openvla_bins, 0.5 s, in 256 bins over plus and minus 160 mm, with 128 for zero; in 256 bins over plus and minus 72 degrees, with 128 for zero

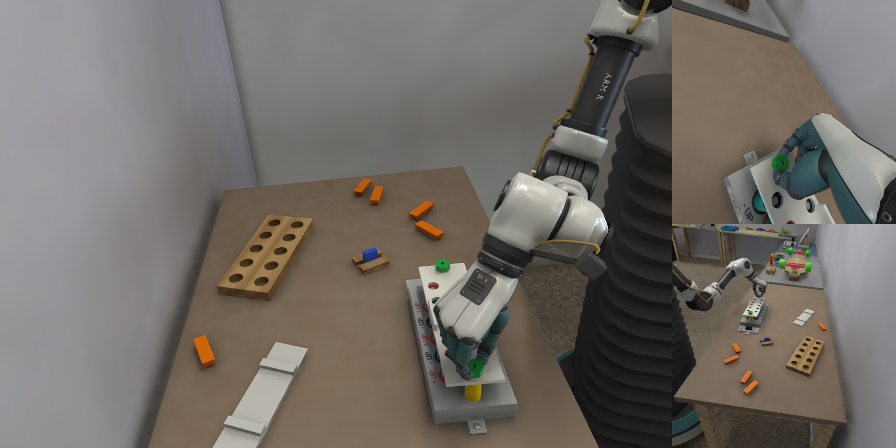R 187 189 724, 10 83 54, -79 40 -46, 7, tips 12 32 124, 16 63 125, 6 44 67, -10 40 59, -21 40 54. Base. Camera 667, -10 -83 -55

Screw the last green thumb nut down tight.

128 128 128 131 158 148 0 129 128 128 128 128 128 128 128 126 128 129 127 128 129 126 128 128 128
